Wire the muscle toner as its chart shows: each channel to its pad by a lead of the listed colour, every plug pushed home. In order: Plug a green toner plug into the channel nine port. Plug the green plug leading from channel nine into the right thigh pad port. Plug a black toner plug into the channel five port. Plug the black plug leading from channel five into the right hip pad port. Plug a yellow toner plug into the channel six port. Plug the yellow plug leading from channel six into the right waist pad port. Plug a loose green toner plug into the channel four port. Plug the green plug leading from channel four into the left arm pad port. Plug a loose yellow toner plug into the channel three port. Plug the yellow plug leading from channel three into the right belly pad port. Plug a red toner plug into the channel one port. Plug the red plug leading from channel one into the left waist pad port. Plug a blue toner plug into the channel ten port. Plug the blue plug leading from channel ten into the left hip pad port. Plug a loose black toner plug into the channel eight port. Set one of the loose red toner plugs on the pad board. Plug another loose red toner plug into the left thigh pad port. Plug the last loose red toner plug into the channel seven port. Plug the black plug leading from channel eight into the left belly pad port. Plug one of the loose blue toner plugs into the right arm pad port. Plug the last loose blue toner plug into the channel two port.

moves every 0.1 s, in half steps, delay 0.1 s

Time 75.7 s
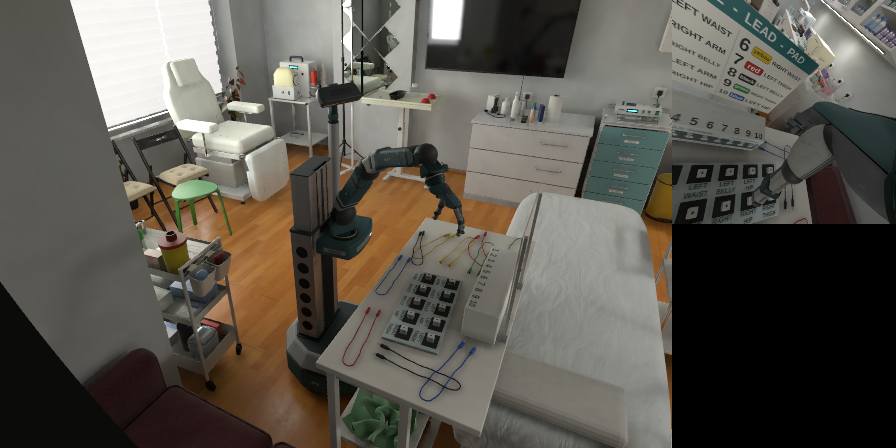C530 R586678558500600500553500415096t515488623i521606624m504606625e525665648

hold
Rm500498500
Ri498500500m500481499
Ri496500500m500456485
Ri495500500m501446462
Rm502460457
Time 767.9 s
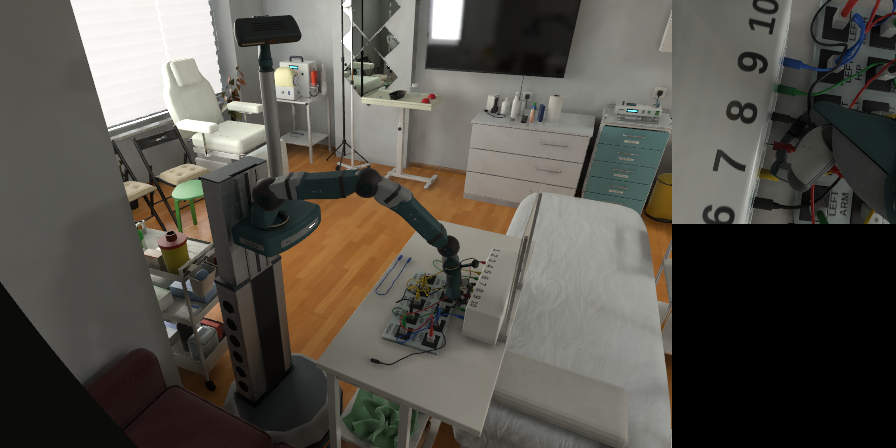C530 R612755559570566529449573456001t517535606i519557608m507545563e520645570

Rt502509496i502491495
Rt502510495i502490494
Rt502511494i502489493
R504498500t503513494i502488493
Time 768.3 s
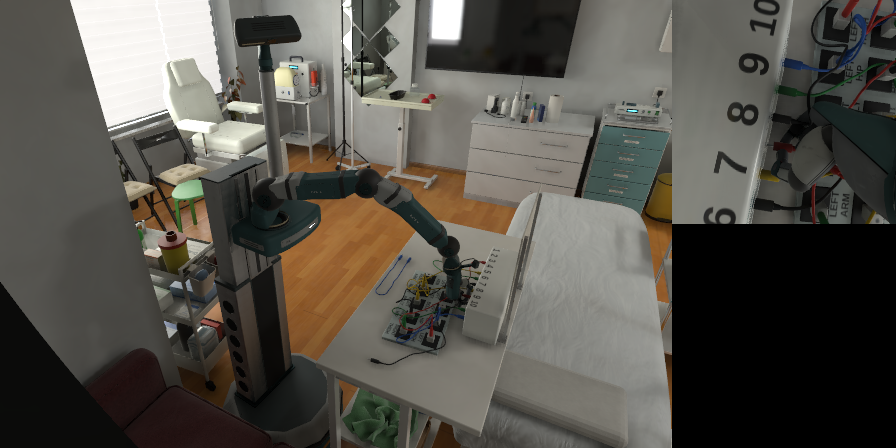C530 R612755558570566529449574456001t516535606i519556608m507545563e520646570

Ri503487493
Rt503515492i503485491
R511498497t504519489i504482488
R516496496
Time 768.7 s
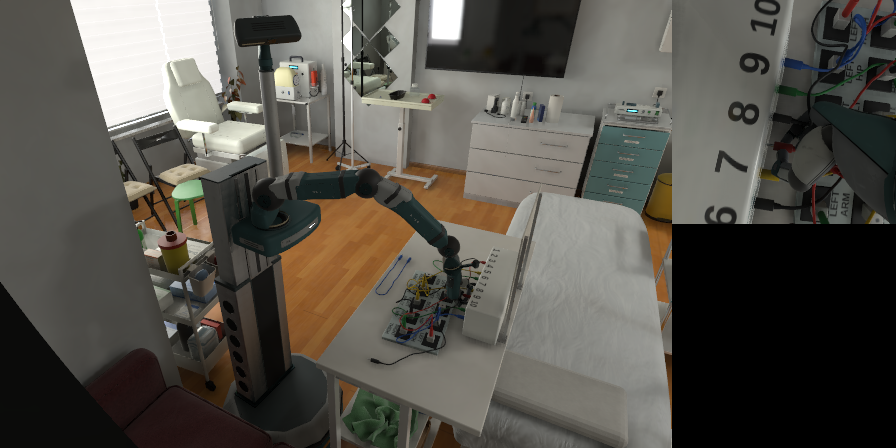C530 R613755558570566529449573456000t516536606i519556608m507545563e520646570

R520494493500502500500
R523494492
hold
R517494494
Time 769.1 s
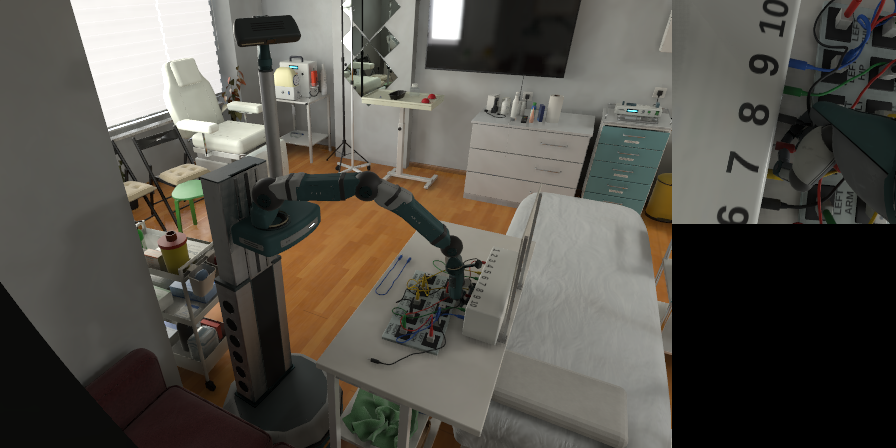C530 R614755558570566528448573457000t514537605i519556607m507545563e520649570

hold
hold
R505498499
R496500500500500500500t506513493i503487492m500500503
R496500500t504503499i500498498m500499506
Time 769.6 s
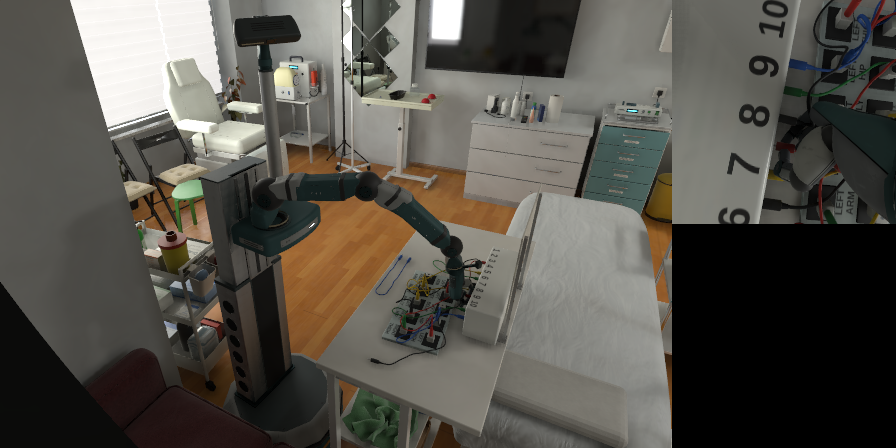C530 R614755558570566527448574457000t514536606i519556607m507545563e520647570

R496500500499498497500t503496502i499506500m500497509
R495502501497496482500t503495502i499507500
R492504502492494465500t503496501i499506500m500499505
R491502504491494460500t502497499i500503500m499501504
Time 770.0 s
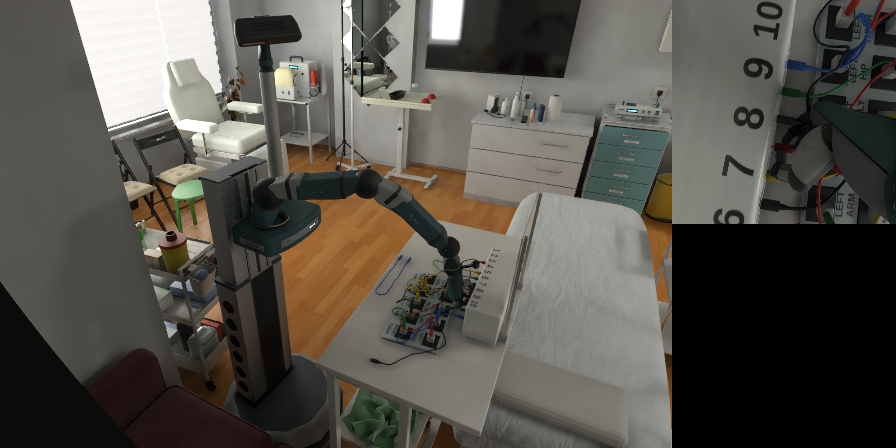C530 R613755557576560527455577455005t517531608i518562608m507542572e519643570

R491502504492496465500t501500499i500500501m499502504
R495500504496498479500t500501499i500499500m499502504
Rm500502503
Rt499501500m500502501
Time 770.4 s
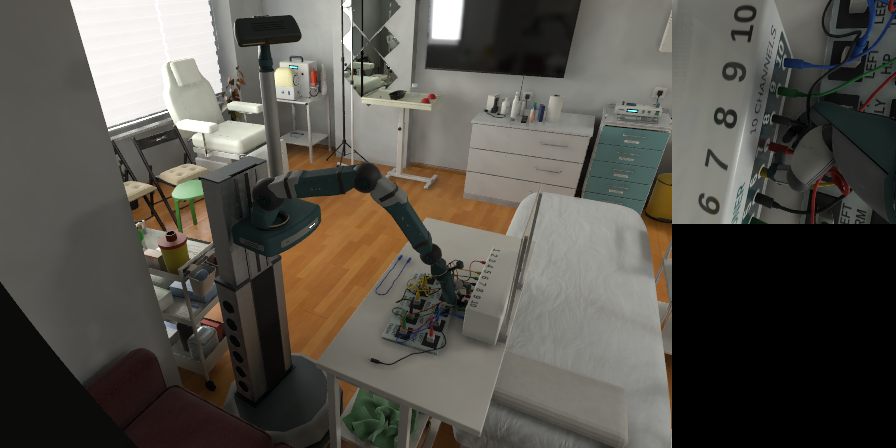C530 R612755558586544527473583450007t518531606i518564608m506543576e519640570

R500500500m500501500
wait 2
Rm500500499
R501502503t500504500i500495500
Rm500499499
